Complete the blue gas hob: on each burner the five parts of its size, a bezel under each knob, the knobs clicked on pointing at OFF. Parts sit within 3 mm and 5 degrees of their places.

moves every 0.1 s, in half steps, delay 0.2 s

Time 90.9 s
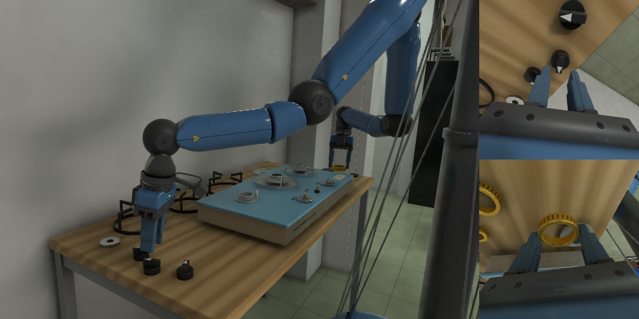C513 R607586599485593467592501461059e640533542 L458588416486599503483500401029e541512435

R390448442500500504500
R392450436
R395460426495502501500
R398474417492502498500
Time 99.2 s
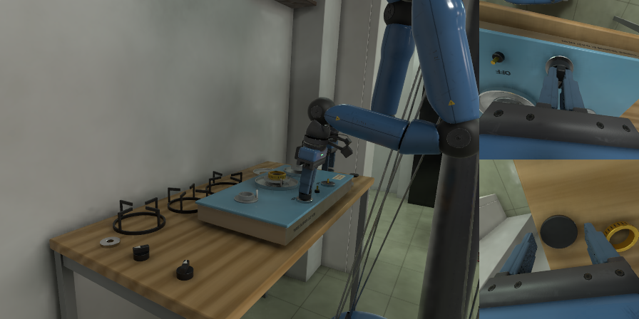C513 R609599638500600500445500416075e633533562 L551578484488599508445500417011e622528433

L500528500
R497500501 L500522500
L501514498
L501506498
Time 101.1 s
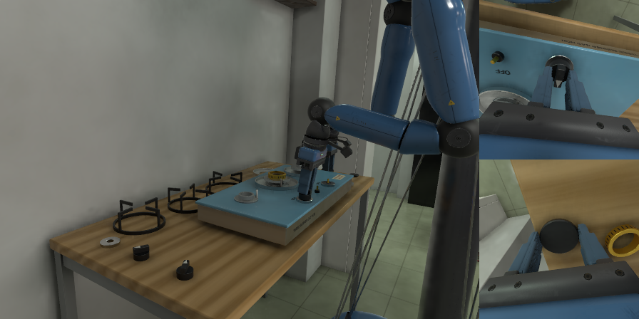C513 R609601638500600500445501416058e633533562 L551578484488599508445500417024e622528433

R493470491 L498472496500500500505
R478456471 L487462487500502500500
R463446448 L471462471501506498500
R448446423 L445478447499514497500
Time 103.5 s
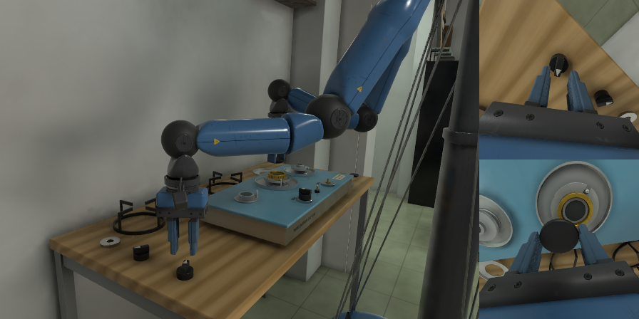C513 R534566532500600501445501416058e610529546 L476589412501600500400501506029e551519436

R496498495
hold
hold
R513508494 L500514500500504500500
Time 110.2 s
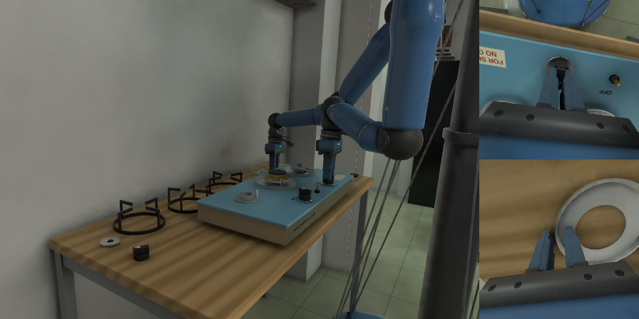C513 R545602636500600500445500416016e601520584 L579579526500600500445500416011e598534449

L501496498
L501494498
hold
hold
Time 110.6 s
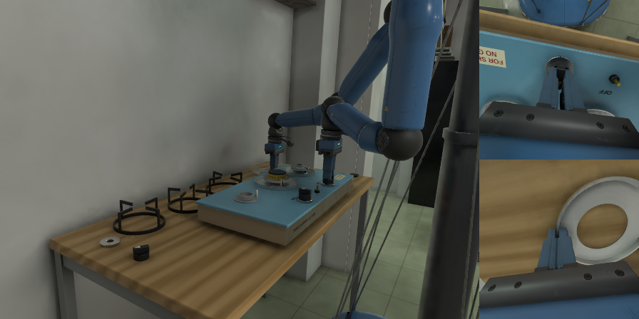C513 R545602637500600500445500416004e601520584 L579579526500600500445500416011e598534449

L500496500
L500498500500500500513
hold
hold
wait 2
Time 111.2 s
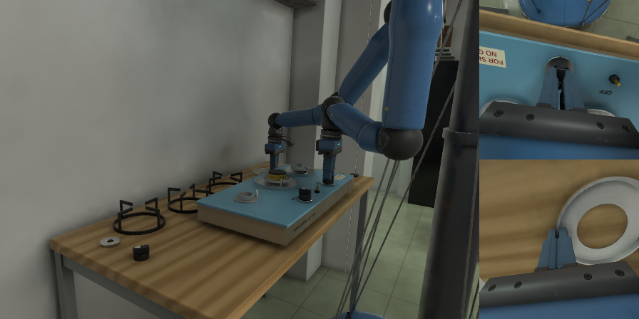C513 R545602637500600500445500416004e601520585 L579579525500600500445500416015e598534449

hold
R500498500 L500498500
R499486497 L500486500
R499468495 L499472497500500500540
R496442484 L487460483500500500540
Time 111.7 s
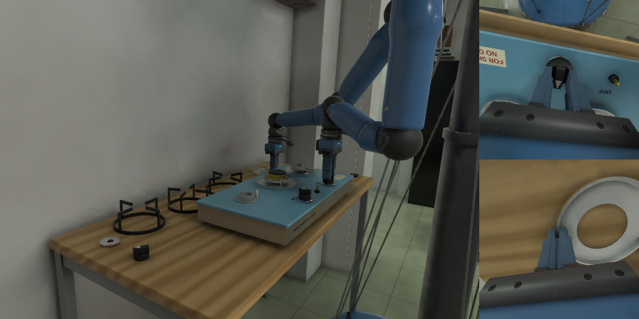C513 R545601636500600500445500416004e601520584 L579578525500600500445500416024e598534449

R494418466 L470454468500498500540
R491408448 L445466444500496500540
R487414432 L423480422502496501540
R481436410 L411486410502496504540
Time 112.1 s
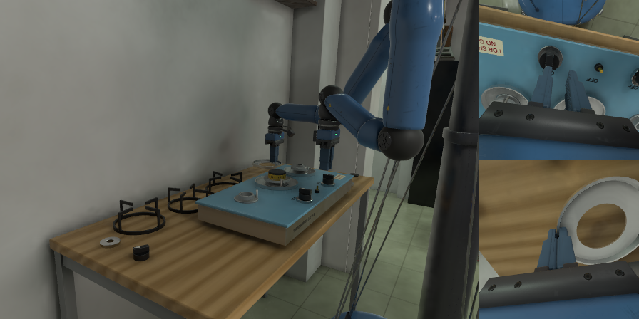C513 R544587631500600500445500416004e604523580 L574569521500600501446501416026e598534448

R477460389 L406486407501494505540
R476474376 L403486405501492505532
R475476374 L404486403501492505500
R474476371 L404486403500492507500
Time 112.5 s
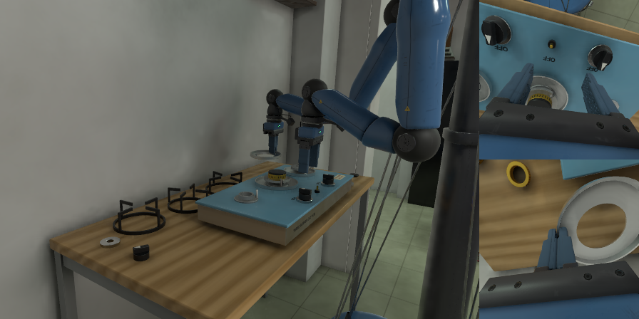C513 R540574610500600501445501416004e607527570 L554566501499600503450502414084e604533442

R474478371 L403486405499490509500
R474478371 L401486404497490510500
R474478371 L401486404497490510500
R472484370 L402486402498490508500
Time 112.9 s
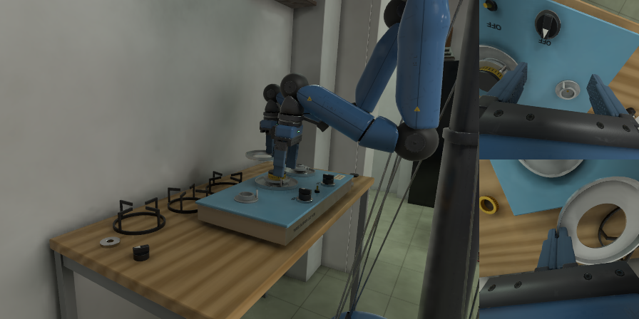C513 R534569582500600501445501416004e609529561 L533563480494600504456501410094e606533447

R474490368 L402486402496492507500
R472494367 L402486402494492506500
R472498367 L404486403495492504500
R472500367 L404486403496492500500
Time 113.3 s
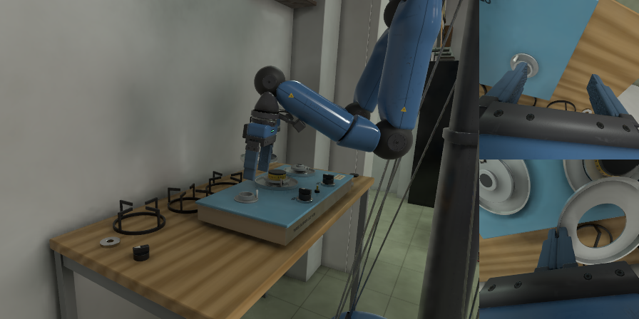C513 R529566553500600501445501416004e607529553 L512560459489599502462498408094e593534452

R472502367 L405484405497492498500
R472506370 L415486412498494496500
R473514373 L427488427499496495500
R478522385 L449490449499498495500
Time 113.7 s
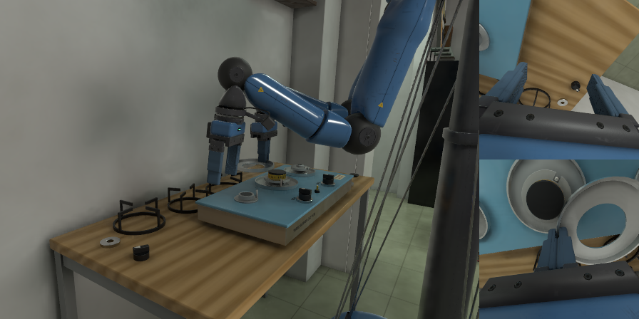C513 R523567524500600501445501416004e600526544 L491557438490599500467496406094e573530448

R481524403 L469494470498498496500
R487520432 L487496487
R493514461
R497506482
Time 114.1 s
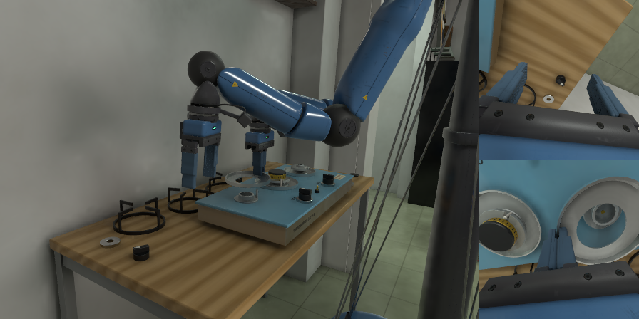C513 R518571501501600501445501416004e592520533 L482555427494600499469497405094e559525443

hold
hold
hold
R499516502
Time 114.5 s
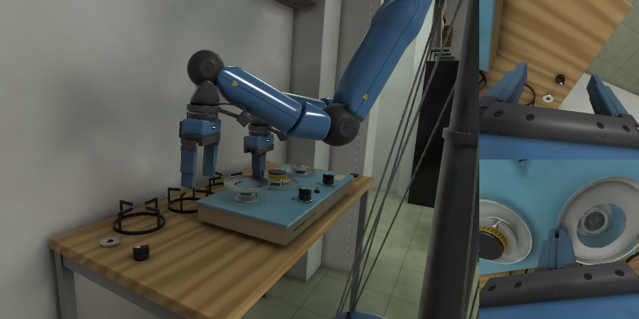C513 R518573498500600500445500416004e591518530 L482555428494600498469497405094e559525443

R499532502
R500538500
R500534500
R500526500
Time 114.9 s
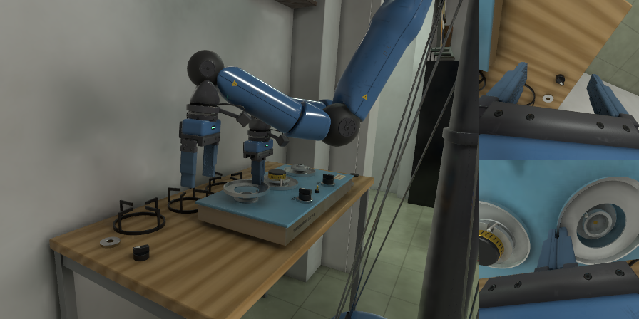C513 R518578498500600500445500416004e590518531 L482555427494600498469497405094e559525443

R500518500
R500514500
R500510500500500500511
R500506500
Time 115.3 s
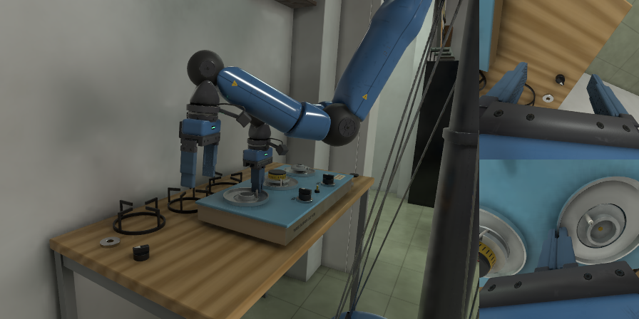C513 R518583498500600500445500416004e590518530 L482555427494600498469496405094e559525443

hold
hold
hold
hold
